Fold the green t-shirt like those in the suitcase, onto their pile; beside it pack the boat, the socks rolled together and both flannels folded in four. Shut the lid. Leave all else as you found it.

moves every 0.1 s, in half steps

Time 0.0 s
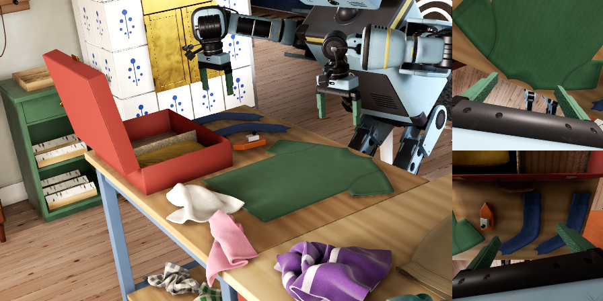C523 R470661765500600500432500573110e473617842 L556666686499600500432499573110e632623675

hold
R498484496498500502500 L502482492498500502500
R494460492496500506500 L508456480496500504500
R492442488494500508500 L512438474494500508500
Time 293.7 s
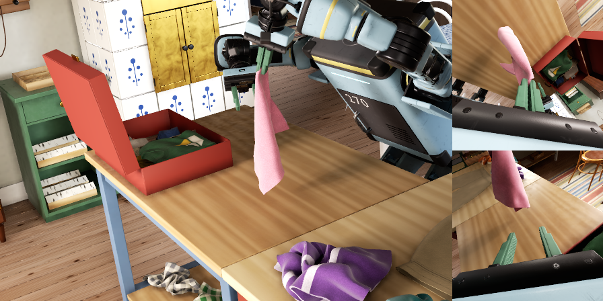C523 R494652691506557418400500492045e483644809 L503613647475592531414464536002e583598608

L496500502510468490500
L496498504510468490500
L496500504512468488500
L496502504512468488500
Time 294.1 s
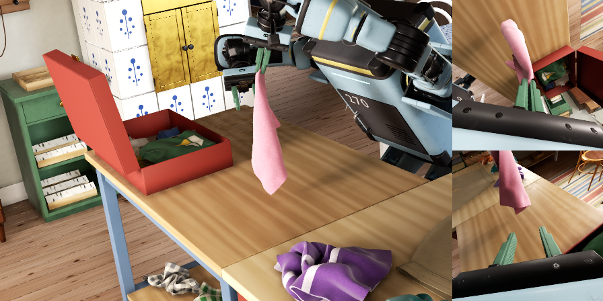C523 R494652691506557418400500492045e483644809 L502613647475591533405470511002e582598609

L496500504510468490500e496504500
L496498504510466490500
L496500504512466488500
L494500502512468488500
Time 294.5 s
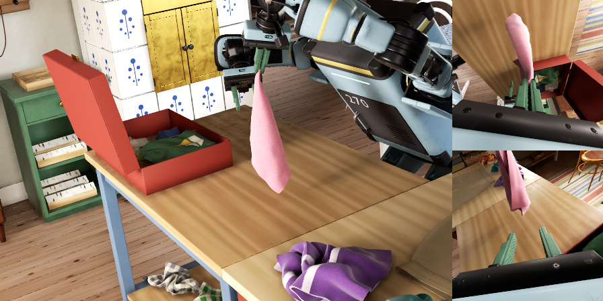C523 R494652691506557418400500492045e483644809 L501613648474590534403477488002e582598609

L494500502512468488500
L496500504510470490500
L498500502506482494500
hold
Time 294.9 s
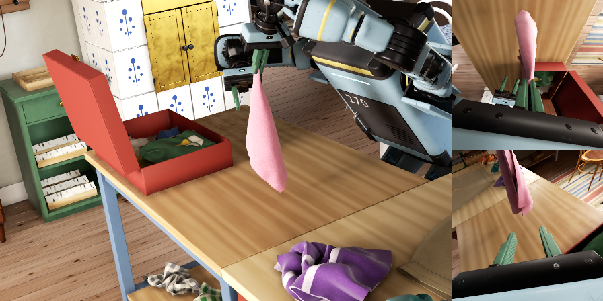C523 R494652691506557418400500492045e482644809 L500613649474590536407487465002e581598609

L500500500
hold
hold
hold
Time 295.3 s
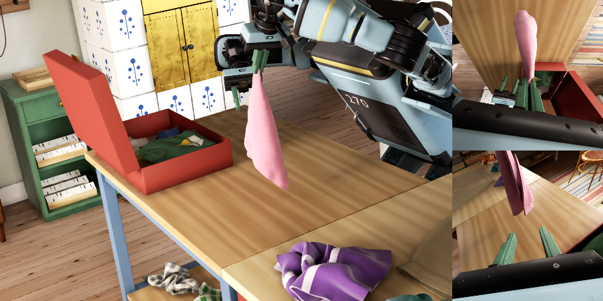C523 R494652691506557418400500492045e482644809 L500613649474590536407487465002e581598609

hold
hold
hold
hold
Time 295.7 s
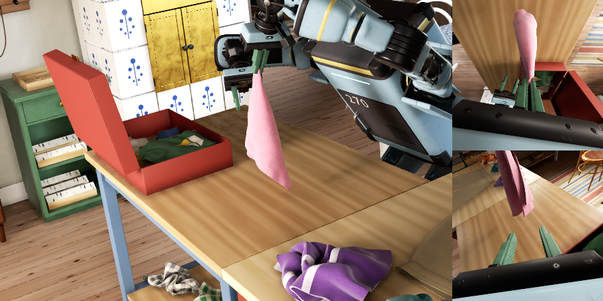C523 R494652691506557418400500492045e482644809 L500613649474590536407487465002e581598609

hold
hold
hold
hold
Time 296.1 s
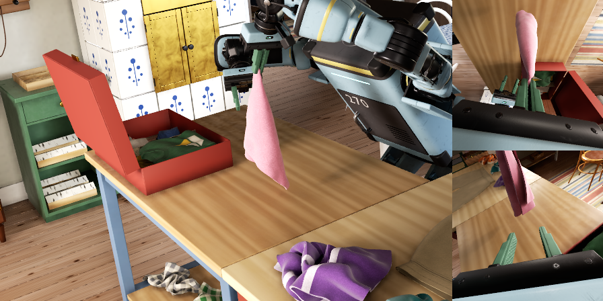C523 R494652691506557418400500492045e483644809 L500613649474590536407487465002e581598609

hold
hold
hold
hold
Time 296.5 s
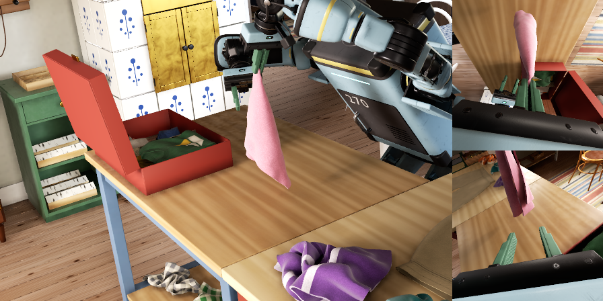C523 R494652691506557418400500492045e483644809 L500613649474590536407487465002e581598609

hold
hold
hold
hold
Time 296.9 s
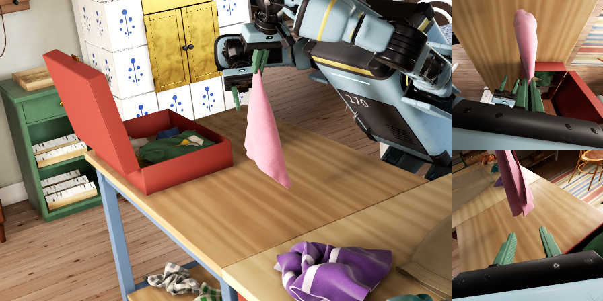C523 R494652691506557418400500492045e483644809 L500613649474590536407487465002e581598609

hold
hold
hold
hold
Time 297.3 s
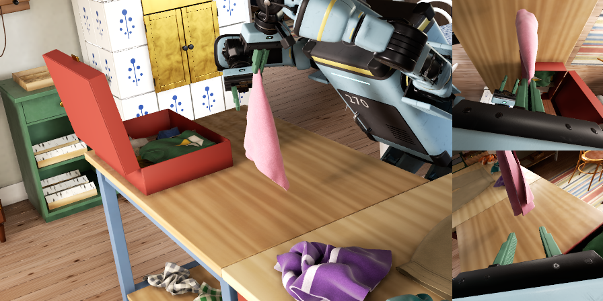C523 R494652691506557418400500492045e483644809 L500613649474590536407487465002e581598609

hold
hold
hold
hold
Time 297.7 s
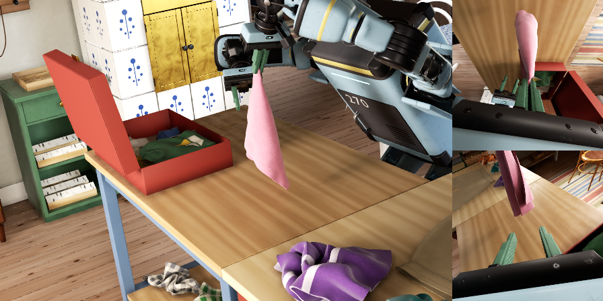C523 R494652691506557418400500492045e483644809 L500613649474590536407487465002e581598609

hold
hold
hold
hold
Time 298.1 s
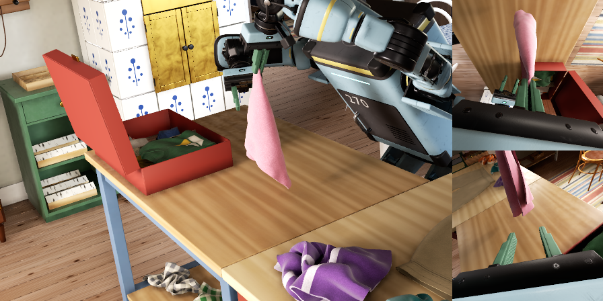C523 R494652691506557418400500492045e483644809 L500613649474590536407487465002e581598609

hold
hold
hold
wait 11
R500500498500500500497
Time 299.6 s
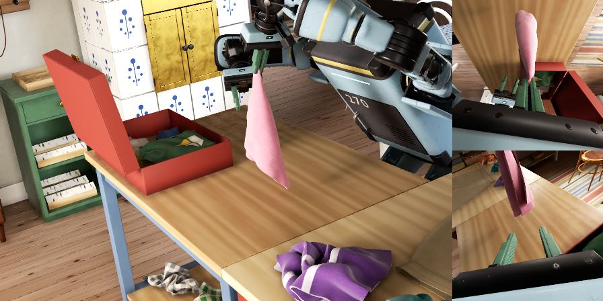C523 R494652691506557418400500492045e483644809 L500613649474590536407487465002e581598609

R500504482494510500500
R500508466490518502494
R502508460486522502500
R500508460486524502496
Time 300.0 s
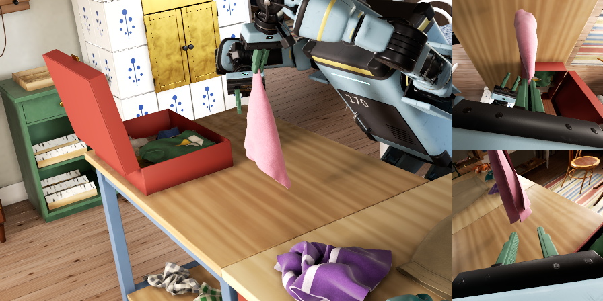C523 R494653686499553415400499501038e481646805 L500613649474590536407487465002e581598609

R502508460486524502500
R502506460486524502497
R502508460486522502500
R500508462486522502497
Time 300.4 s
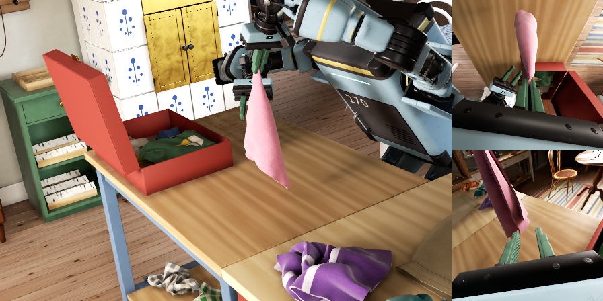C523 R494654676481543412402499520031e479652795 L500613649474590536407487465002e581598609

R500508462486524504500
R500506464486522504500
R502502478490514502500
hold
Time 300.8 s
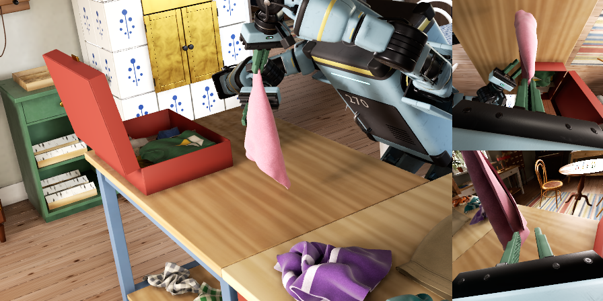C523 R494656669468534412406500534028e479659784 L500613649474590536407487465002e581598609

hold
hold
hold
hold
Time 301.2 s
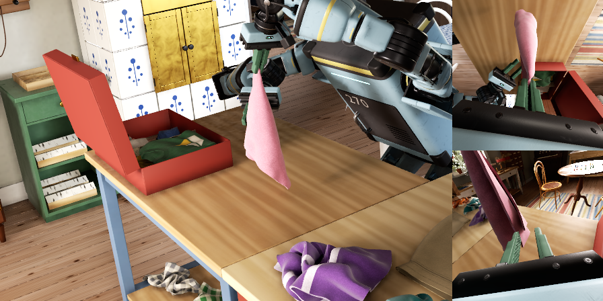C523 R494656670468534412406500534028e479660784 L500613649474590536407487465002e581598609

hold
R498500498
R496502492
R496504488
